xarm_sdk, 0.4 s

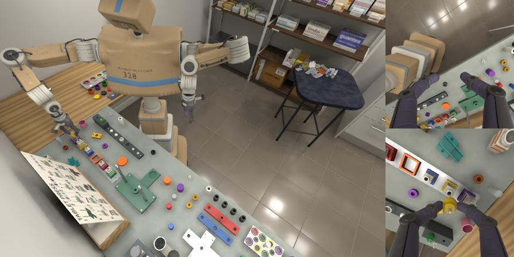R 285 -416 144, 0 0 -100, -19 -98 0, 21, tips 0 -19 146, 0 19 146. L 286 244 302, 1 0 -100, 93 36 1, 37, tips 0 27 146, 0 -27 147. Base. Camera 944 227 1081, -60 4 -80, 2 100 4
right.set_servo_cartesian([284.5, -415.5, 144.3, 180.0, 0.1, -11.0])
right.set_gripper_position(142)
right.move_thumb(0.0, -18.8, 145.8)
right.move_index(0.0, 18.8, 146.1)
left.set_servo_cartesian([285.7, 244.0, 301.6, 179.6, -0.1, 111.2])
left.set_gripper_position(252)
left.move_thumb(0.0, 27.2, 146.0)
left.move_index(0.0, -26.7, 146.7)
base.move(0.0, 0.0, 0.0)

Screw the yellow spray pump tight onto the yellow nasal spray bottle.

right.set_servo_cartesian([285.8, -414.5, 99.4, 179.9, 0.1, -11.1])
right.set_gripper_position(42)
right.move_thumb(0.0, -9.2, 142.7)
right.move_index(0.0, 5.3, 141.2)
left.set_servo_cartesian([285.9, 244.1, 301.5, 179.7, 0.0, 111.2])
left.move_thumb(0.0, 26.6, 145.9)
left.move_index(0.0, -26.7, 146.6)
